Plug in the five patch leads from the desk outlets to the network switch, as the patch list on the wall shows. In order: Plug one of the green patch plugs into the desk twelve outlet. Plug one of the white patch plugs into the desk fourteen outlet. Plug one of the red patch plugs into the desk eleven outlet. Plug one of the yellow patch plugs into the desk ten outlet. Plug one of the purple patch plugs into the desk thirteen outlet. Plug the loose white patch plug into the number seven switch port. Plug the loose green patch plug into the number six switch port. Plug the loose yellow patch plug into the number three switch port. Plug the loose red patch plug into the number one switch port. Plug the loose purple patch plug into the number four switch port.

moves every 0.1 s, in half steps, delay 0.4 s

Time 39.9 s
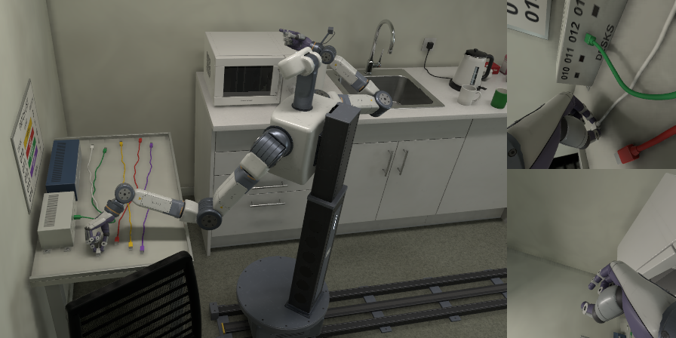C535 R550683776412463470463512592015t515526625i516567625m506544575r490540566l479539559e663744739 L386822565511584446598500520003t515467625i516441626m507456574r490460566l479461560e483802598

L499498501t505477491m500500497
L500480503500504500500m500500497r500500497l500500498
L500460506500510500500
L500440508501522501500m500500497r500499497l500500498
L500432511501532501500
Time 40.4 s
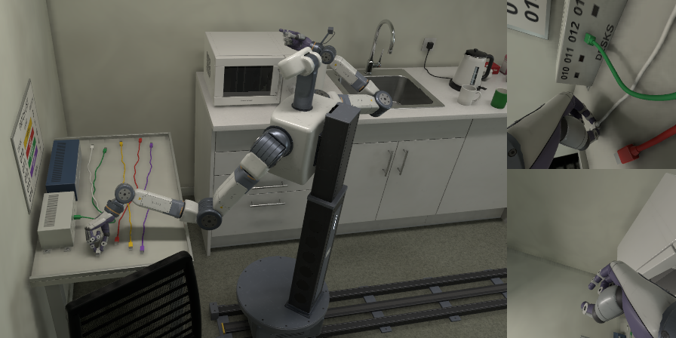C535 R550683776412463470463512592015t515526625i516567625m506544575r490540566l479539559e663744739 L386823565511584446598499520001t514465624i516442625m507456569r490460561l479461555e483802598

L500428517500538500500m500500497l500499498
L497432525501540499500m500500497r499499499
L493442538501542499500
L489452551503542500500
L488468561503540500500m500499499r500499499l500499499
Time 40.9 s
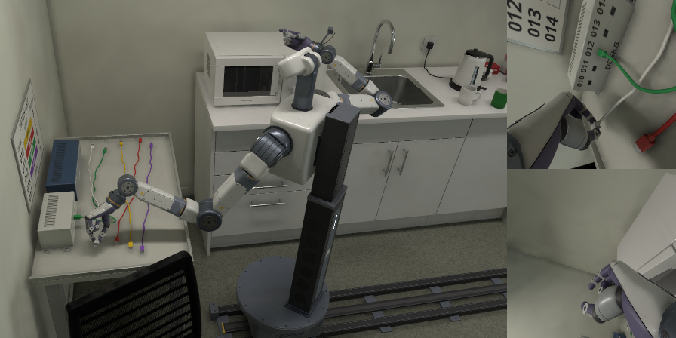C535 R550683776412463470463512592015t515526625i516567625m506544575r490540566l479539559e663744739 L385810567502584446600500503001t515465624i516442625m507456566r491459558l479461553e483801596

L485478564501540501500
L485488569500542500500e493496510
L482492569501540499500
L482494572503540500500
L484494571503542500500
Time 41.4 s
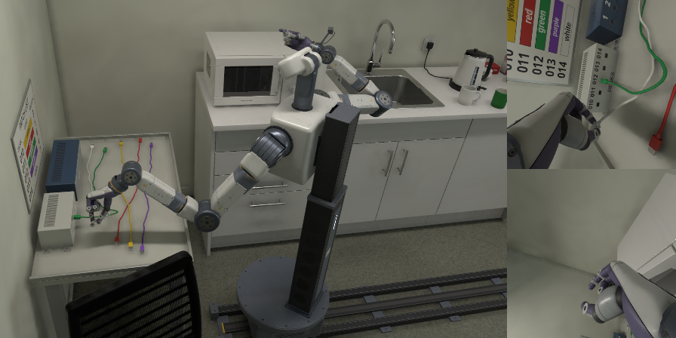C535 R550683776412463470463512592015t515526625i516567625m506544575r490540566l479539559e663744739 L383798579483584449595500468002t515465624i516442625m507455563r490458557l478459551e481800592

L485494567503540500500
L484494568503542500500
L482494569503540500500
L481498568500540500500
L476504564501540501500
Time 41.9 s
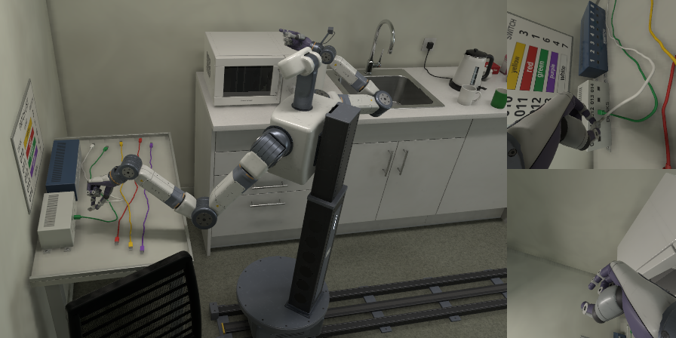C535 R550683776412463470463512592015t515526625i516567625m506544575r490540566l479539559e663744739 L378796596467585459578500437002t515465624i516442625m507455562r490458556l478458551e479798594

L472518557503542500500
L468536538503540500500
L466552520501540499500
L466562503500534500500e482482499
L466560495501524501500
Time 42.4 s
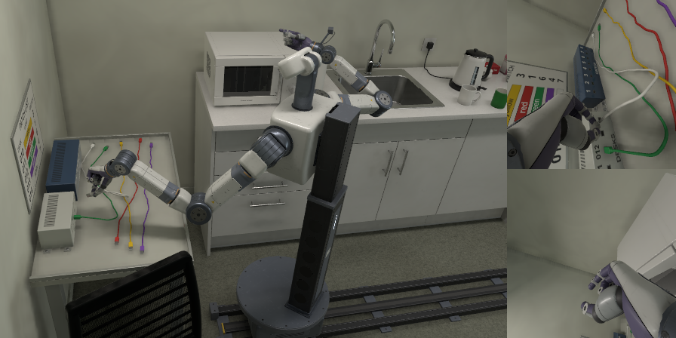C535 R550683776412463470463512592015t515526625i516567625m506544575r490540566l479539559e663744739 L372796614454585473551501414002t515465624i516442625m507455562r490458556l478458551e474794596

L469546492501514501500
L472528492
hold
L494504500
L500500500
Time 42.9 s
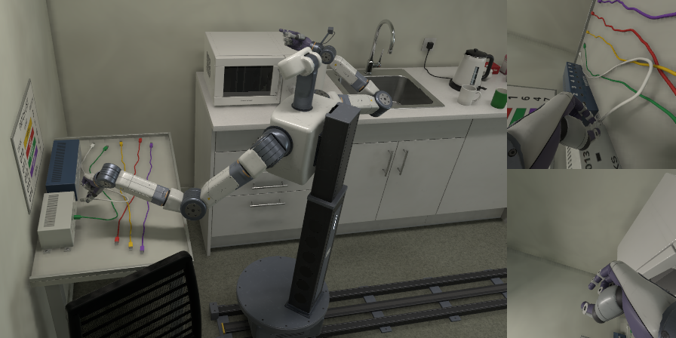C535 R549683776412463470463512592015t515526625i516567625m506544575r490540566l479539559e663744739 L365808618450585487527501404002t515465624i516442625m507455562r490458556l478458551e469789596

hold
hold
hold
hold
L499500499
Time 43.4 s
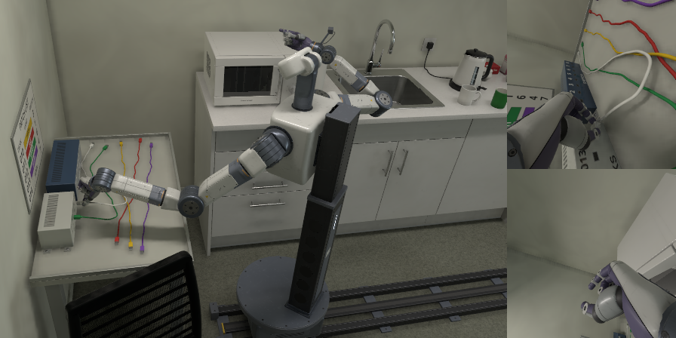C535 R550683776412463470463512592015t515526625i516567625m506544575r490540566l479539559e663744739 L361812617449585489524501403002t515465624i516442625m507455562r490458556l478458551e467786596

L496502496500502500500
L493502496
L493500496
L493500499
L493498499
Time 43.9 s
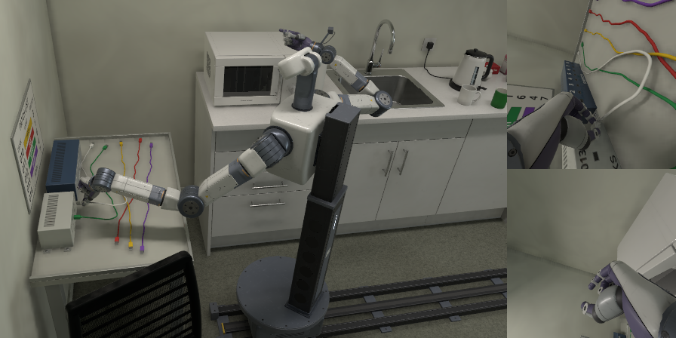C535 R550683776412463470463512592015t515526625i516567625m506544575r490540566l479539559e663744739 L361812617449585489524501403002t515465624i516442625m507455562r490458556l478458551e467786596

L493500499
L493500496
L490500496
L489500494
L487500493499500501500
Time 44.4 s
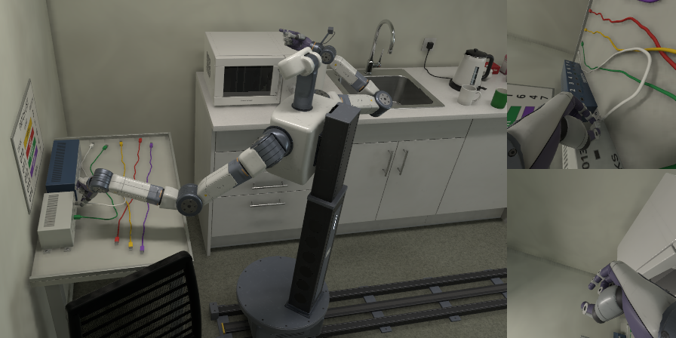C535 R550683776412463470463512592015t515526625i516567625m506544575r490540566l479539559e663744739 L359812616449585489523502403002t516465624i516442625m507455562r490458556l478458551e465785596

L486502492
L499502499500500500500
hold
hold
hold
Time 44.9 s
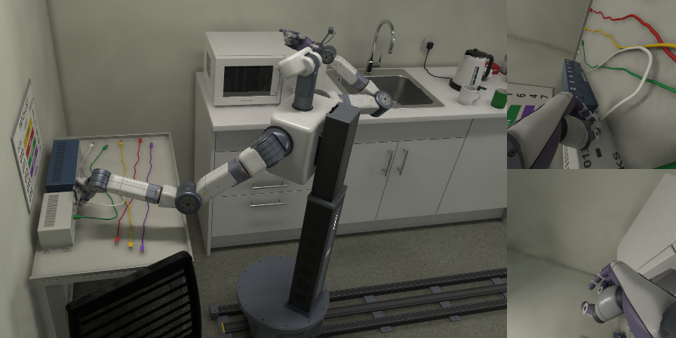C535 R550683776412463470463512592015t515526625i516567625m506544575r490540566l479539559e663744739 L357812616449585489523501403002t517465624i516442625m507455562r490458556l478458551e464783596

hold
hold
Lt502479492i504522491r500499500
Lt501490497i502511497
L501500499t500501500i501500500r500501500
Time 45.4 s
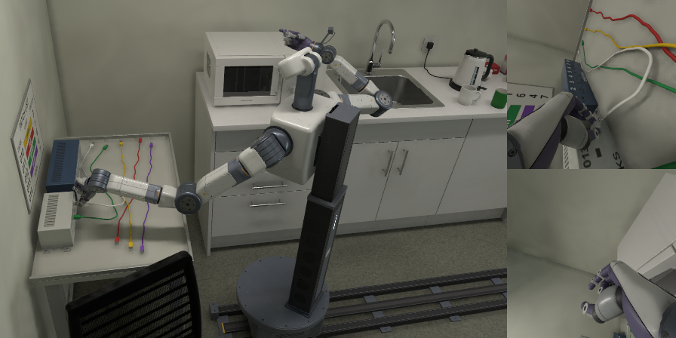C535 R550683776412463470463512592015t515526625i516567625m506544575r490540566l479539559e663744739 L358812616449585489523501403002t516465624i516442625m507455562r490458556l478458551e464783596

Lt500502500i500498500r500501500
Lt500504500i499496500
Lt500506500i499494499m500501503r500501502l500501502
Li499494499m500501504r500501503l500501503
Lt499503500i499497500m499501508r500501507l501503504
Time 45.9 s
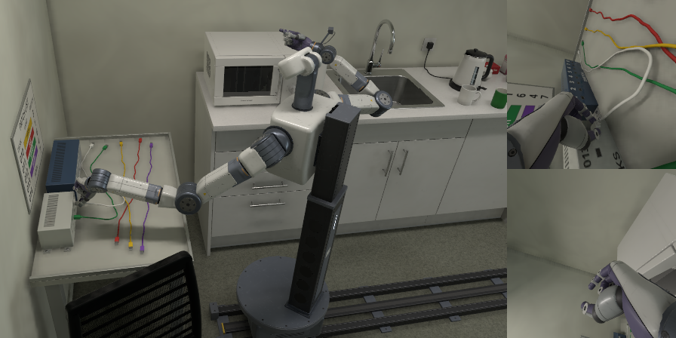C535 R550683776412463470463512592015t515526625i516567625m506544575r490540566l479539559e663744739 L358812616449585489523501403004t516467624i516440626m507455562r490458556l478458551e464783596

Lr500501506l501501505
L503502503497500503500m500500504
L511504506496500504500i500501500m500500502r500500503l500500503
L517506508496500504500m500500502
L518504507m500500502r500500502l500500502
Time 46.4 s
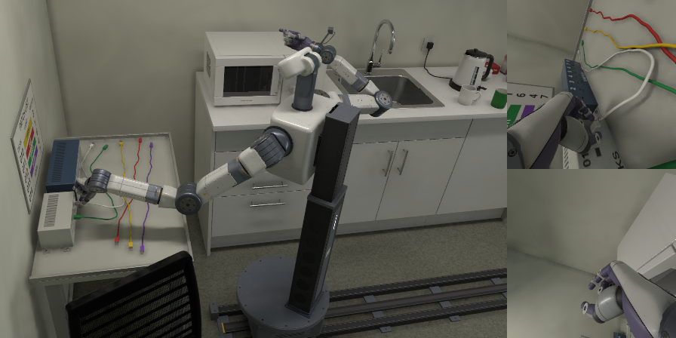C535 R550683776412463470463512592015t515526625i516567625m506544575r490540566l479539559e663744739 L358812615449585489523501403012t516472624i515433625m506456568r490460561l478461554e464783596

L513502504m500500502
L506502503m500500502
L501502501m500500502
hold
hold
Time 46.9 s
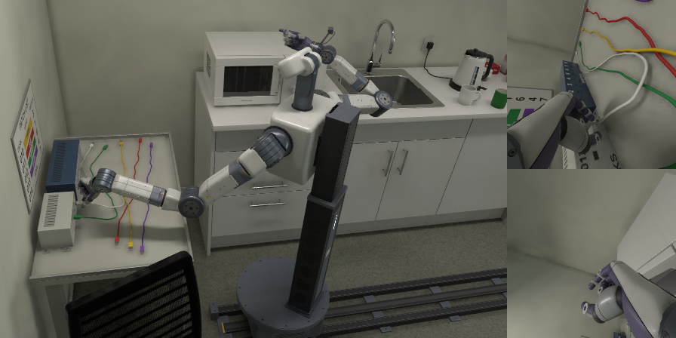C535 R550683776412463470463512592015t515526625i516567625m506544575r490540566l479539559e663744739 L361812617447584487523500403012t515473624i515434626m506457572r490460566l479461559e467787595

Lt500496500i501506500
hold
Lt500496500i501506500
Lt500496500i501506500
Li500506500
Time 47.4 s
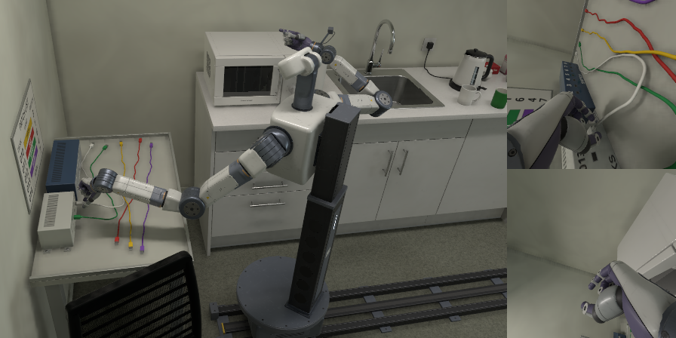C535 R550683776412463470463512592015t515526625i516567625m506544575r490540566l479539559e663744739 L361813617447584487523500403012t515473624i515434626m507457574r490460566l479461559e468788595

Lt500497500i500506500
Lt500496500i501506499
Lt500496500i501505499
Lt499500500i501502499
Lt500491497i501511496m500500499r500500499l500500499
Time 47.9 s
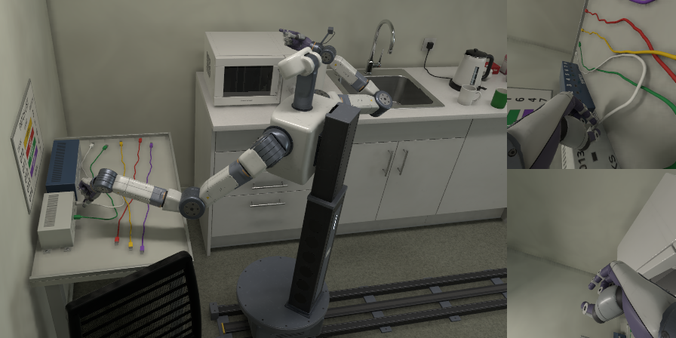C535 R550683776412463470463512592015t515526625i516567625m506544575r490540566l479539559e663744739 L361813617447584487523500403001t515467624i516444626m507457574r490460566l479461559e468788595

Lt501483493i503519492m500500497r500500497l501500497
Lt502477491i504524489
Lm500500497r500500497
L497498500m500500497r500500497l500500498
L493496499m500500497l500500498
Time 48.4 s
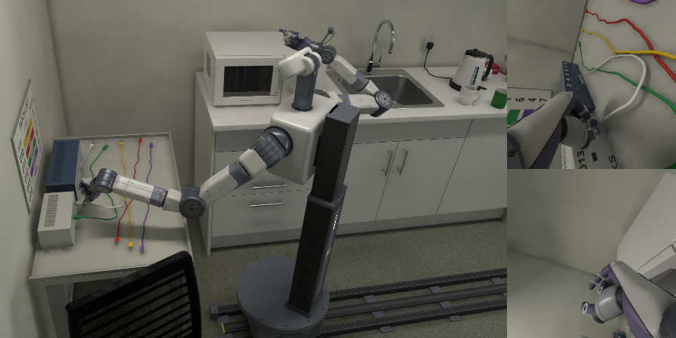C535 R550683776412463470463512592015t515526625i516567625m506544575r490540566l479539559e663744739 L361813617447584487523500403000t515465624i516447625m507457574r490460565l478461559e468788595

L487496496m500500497r500500497l500499498
L482498493m500500497r500500497l501499498
L477498492
L473500490i503523489m500500497r500499498l500499498
L474500492
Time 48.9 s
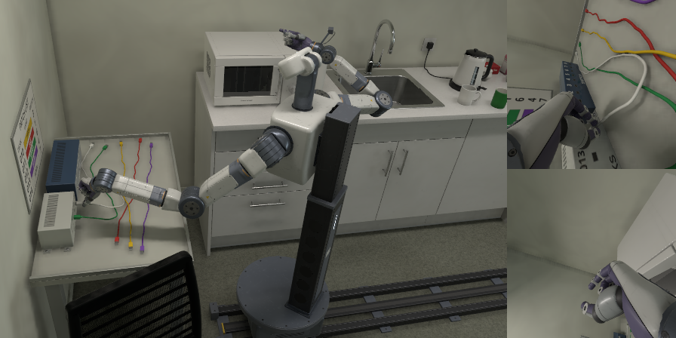C535 R550683776412463470463512592015t515526625i516567625m506544575r490540566l479539559e663744739 L361813617447584487523500403000t516464624i518448625m507457569r491460561l479461555e468787595

L474498489
Lm500499498r499499499l500499499
L480500489
L486500492
L494500494m500499499r500499499l500500499
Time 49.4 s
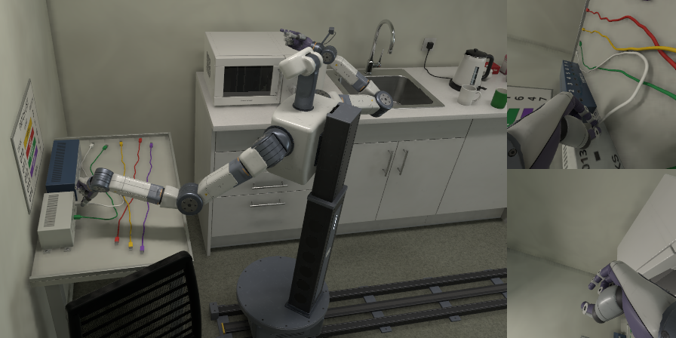C535 R551683777412463470463512592015t515526625i516567625m506544575r490540566l479539559e663744739 L359812617448584488522500403000t518464624i518448625m507457565r491459558l479459552e465784596

L503500497
L507500499
L507500499
hold
hold
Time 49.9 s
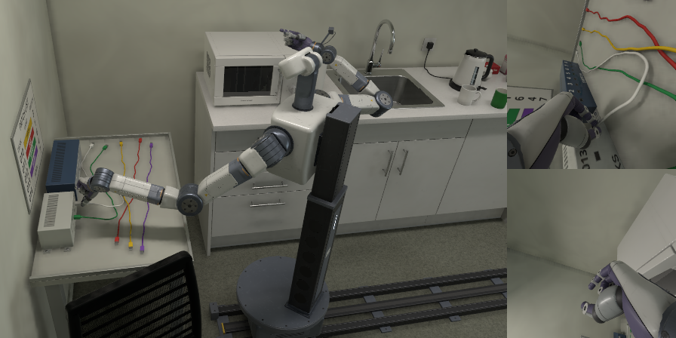C535 R550683776412463470463512592015t515526625i516567625m506544575r490540566l479539559e663744739 L359812617447584487523500403000t518464624i518448626m507455563r490458557l478458551e466785596

hold
L500500500
hold
hold
hold
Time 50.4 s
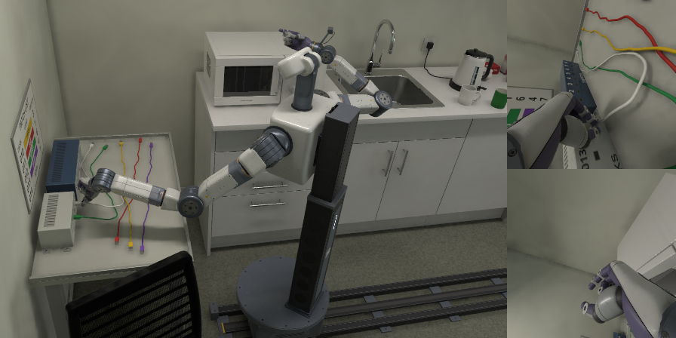C535 R549683776412463470463512592015t515526625i516567625m506544575r490540566l479539559e663744739 L360812617447584487523500403000t517464624i517448626m507455562r490458556l478458551e467786595

hold
L503500500t500480492i503521490m500500501r500499500l500500501
Lt499491496i501508496m500501505r500500503l501502502
Lt499504499i499492499m500501508r500501504l500501504
Lt498510501i497485500m500501511r500502505l500502505
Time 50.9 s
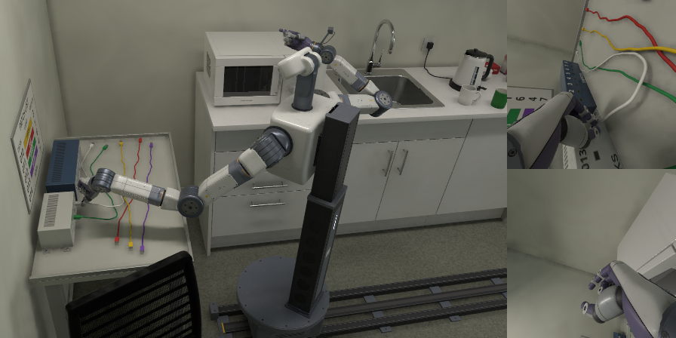C535 R549683776412463470463512592015t515526625i516567625m506544575r490540566l479539559e663744739 L359812617447584487523500403000t517464624i517448626m507455562r490458556l478458551e467786595

Lt499511501i498484500m500502505l500501504
L501498501i498489500m500501504l500500502
Lt500503500i500497500m500500501r500500502l501500502
Lr500500502
Lr500500502
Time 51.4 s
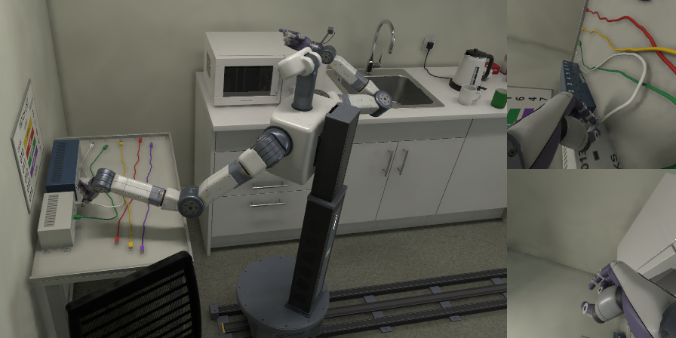C535 R550683776412463470463512592015t515526625i516567625m506544575r490540566l479539559e663744739 L360812617447584487523500403007t515469624i516438625m507456572r490459561l478460555e467786595

Lr500500502l500500502
L503490500r500500502
L507470501r500500502
L516452504500494500500
L526440508500484500500
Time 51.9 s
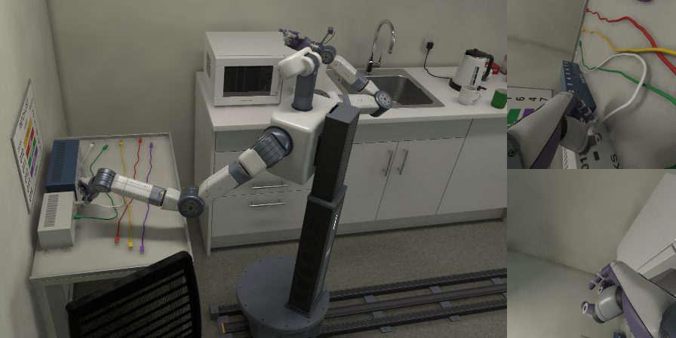C535 R550683776412463470463512592015t515526625i516567625m506544575r490540566l479539559e663744739 L360812617447584487523500403015t515475624i515432625m507457574r490460564l479460558e467787595

L534438508500472500500
L538442504501464499500
L542456494501460499500
L545470480500458500500e530530510
L546488464500458500500e535534507
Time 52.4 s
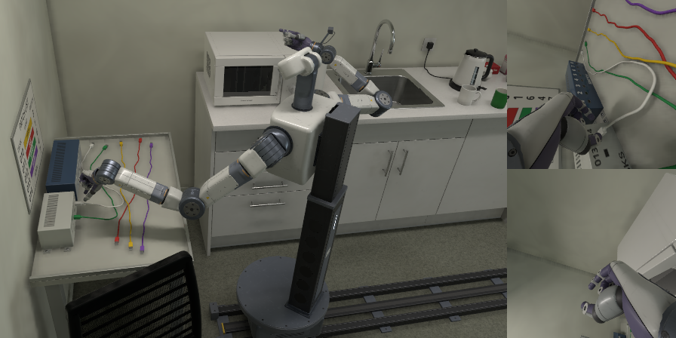C535 R550683776412463470463512592015t515526625i516567625m506544575r490540566l479539559e663744739 L364802618448584483530500405015t515475624i515432625m507457574r490460566l478460559e468788595

L545502457501458499500
L542510452501458499500
L541512450500458500500
L539514449499458499500
L539514449499458499500
